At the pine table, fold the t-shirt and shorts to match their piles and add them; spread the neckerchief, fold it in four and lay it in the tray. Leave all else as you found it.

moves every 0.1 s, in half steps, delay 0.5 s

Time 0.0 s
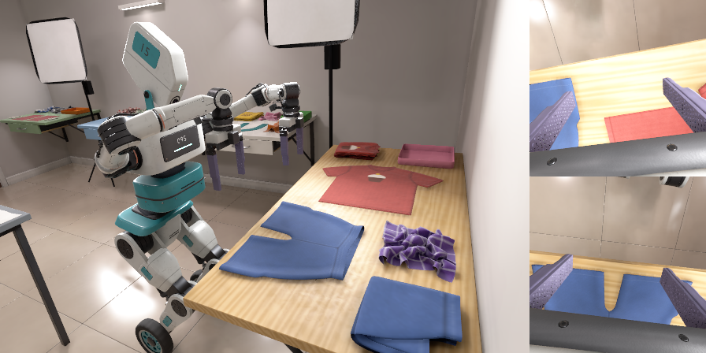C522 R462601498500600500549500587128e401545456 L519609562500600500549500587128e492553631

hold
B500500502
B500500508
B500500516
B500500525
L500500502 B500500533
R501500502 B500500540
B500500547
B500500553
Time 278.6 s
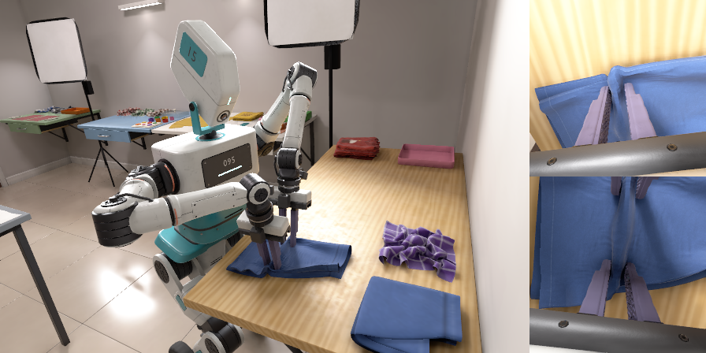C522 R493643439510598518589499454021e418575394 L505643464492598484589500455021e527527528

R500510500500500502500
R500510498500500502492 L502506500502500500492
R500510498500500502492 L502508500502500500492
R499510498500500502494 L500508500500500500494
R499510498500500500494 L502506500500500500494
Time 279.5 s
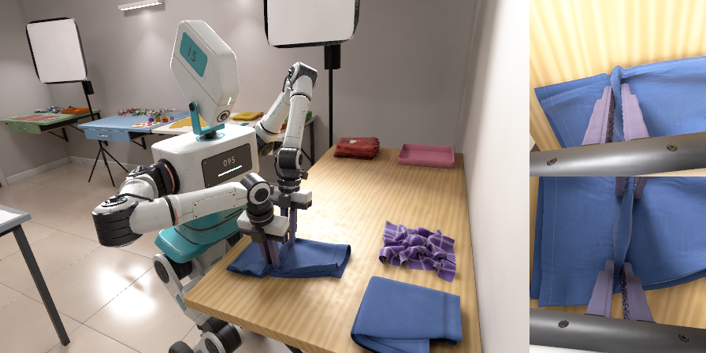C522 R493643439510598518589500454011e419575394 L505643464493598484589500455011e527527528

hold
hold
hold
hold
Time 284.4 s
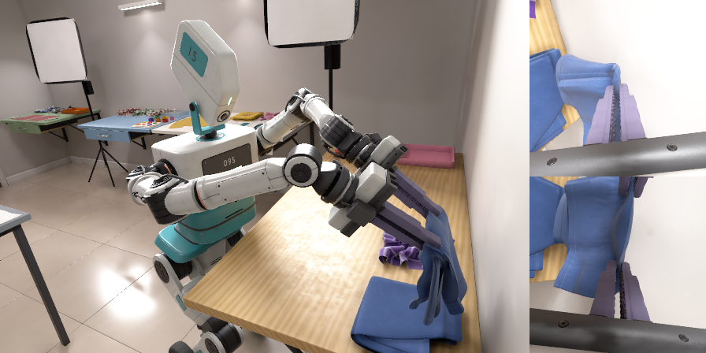C522 R567585370581556482551418475007e444570405 L579586394564556447550418473007e527546505

hold
hold
hold
hold
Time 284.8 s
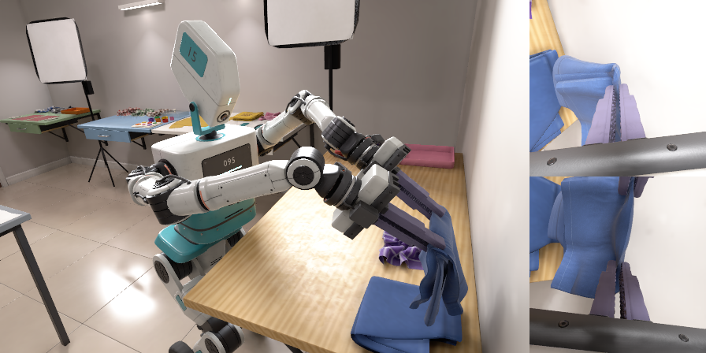C522 R567586370582555481550417475007e444570405 L580586394564556447550417474007e527546504

hold
hold
hold
hold
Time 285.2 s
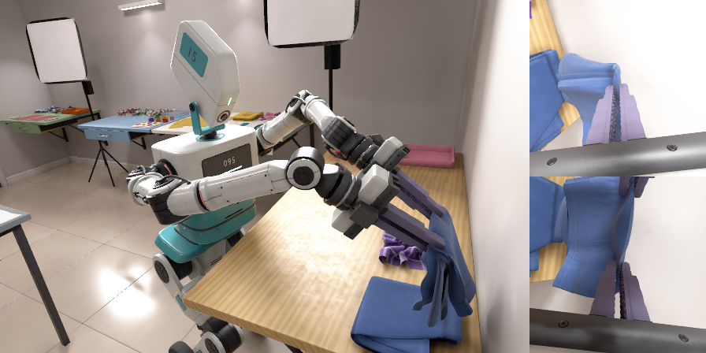C522 R567586370582555481550417475007e444570405 L580586394564556447550417474007e527546504

hold
hold
hold
hold
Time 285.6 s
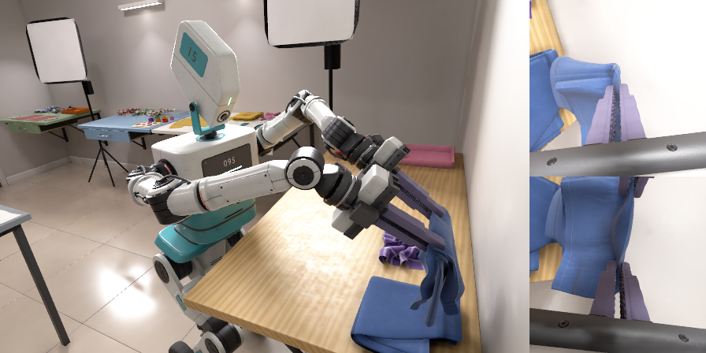C522 R567586370582555481550417475007e444570405 L580586394564556447550417474007e527546504

hold
hold
R509500496497500495500 L509500496497500495500
R519500490496500491500 L519500490494500488500e507512497
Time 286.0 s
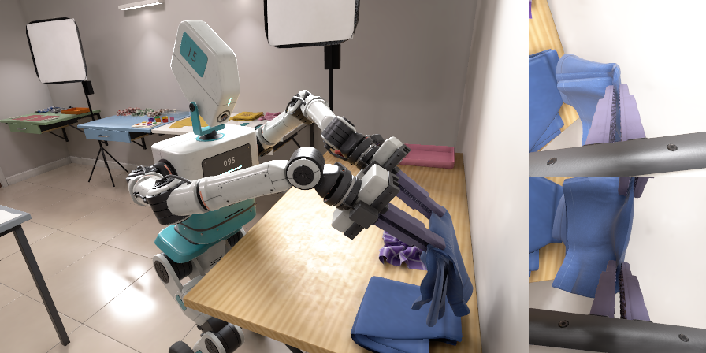C522 R567586370582555481550417475007e444570405 L580586394564556447550417474007e527546504

R528500484493500486500 L528502486491500484500e514520493
R533502483490500481500 L534502485490498481500e514524493
R533506483492500482500 L530504484490500483500e523534491
R526512484493500484500 L526510484493500486500e534556496
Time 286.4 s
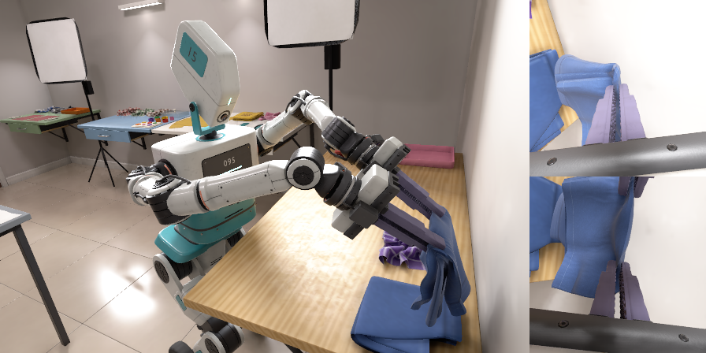C522 R568585369582553481549416475007e444571405 L581585394565554447549416475007e527546504

R516522491 L520522492496500491500e537560498
R507532497 L509532498e530548503
R502534499 L502534500e524542502
R500538500 L500536500e520542501
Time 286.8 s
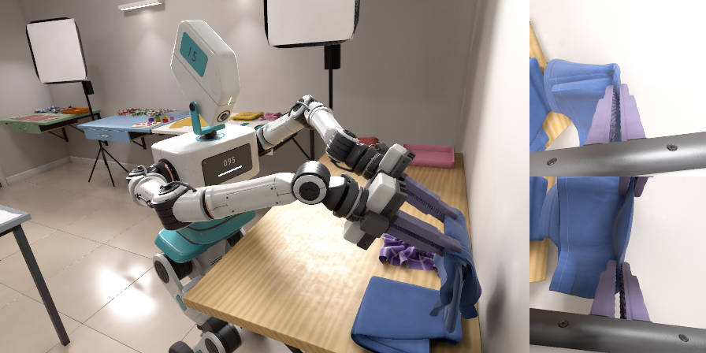C522 R575586366588542478538410480007e447575406 L587586390571542444538410480007e531552503

R496538501 L498538501e518542500
R491536504500500502500 L493536504500500502500e518538504
R484534507501500502500 L486534507501500504500e515532506
R481532510503500505500 L481532510e513526505
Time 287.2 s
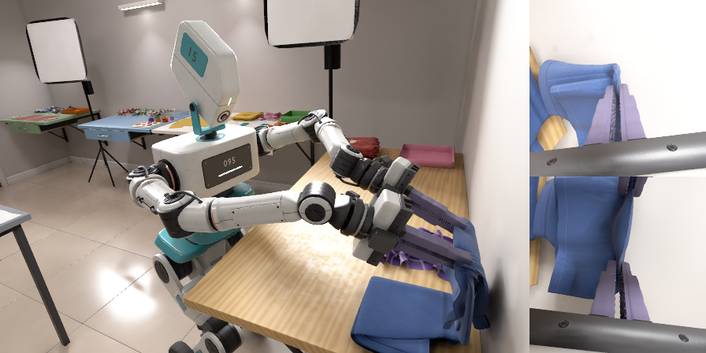C522 R577593364589539477535408482007e447580405 L589593389573539443535408482007e537564503

R475530511503500507500 L477528511503500505500e513524507
R472526514503498507500 L474524515503500507500e513522507
R470522516503498507500 L472522516503500507500e511516507
R470520516504500507500 L470520516504500507500e507512504
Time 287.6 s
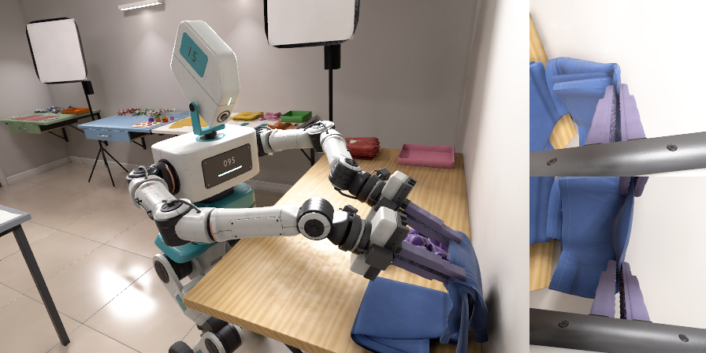C522 R575601365589539478536409481007e444583403 L588601390572540443536409482007e541572504

R468514515504500507500 L469516518504500507500e509516506
R467514517504500507500 L467514517504500507500e507512506
R470510516503500507500 L470512514504498507500e503512505
R473506512503500507500 L473508512503498505500e501508502
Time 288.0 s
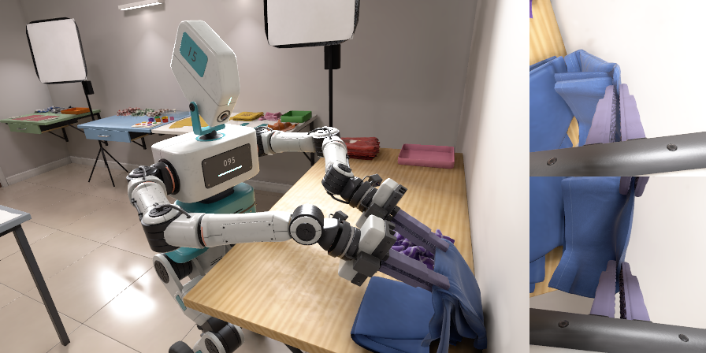C522 R569607368587544479541411480007e437584400 L582606393570544444540411480007e544577506

R479502510503500505500 L479504510503500503500e501502502
R486502507 L488500507501500502500
L493500504
R498500501
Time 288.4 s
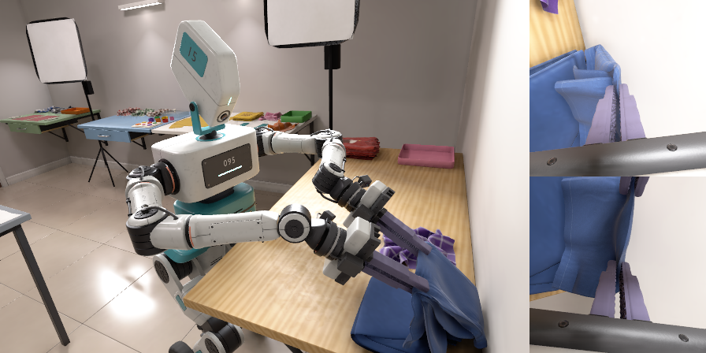C522 R563610372585549480544413477007e433583397 L576609396568549445544413477007e546579507

hold
R500500500500500502500
hold
hold
